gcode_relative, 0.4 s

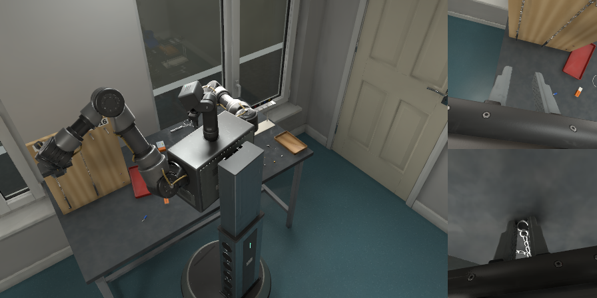R 642 -437 13, 0 0 -100, -44 90 0, 18. L 415 506 465, 49 -11 -86, -21 -98 0, 32. Base. Camera -743 765 1465, 51 -54 -68, -74 -67 -2

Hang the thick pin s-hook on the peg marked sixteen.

T1 G91 G1 X2.8 Y2.9 Z25.9 A0.5 B-1.1 C-1.2 S12.9
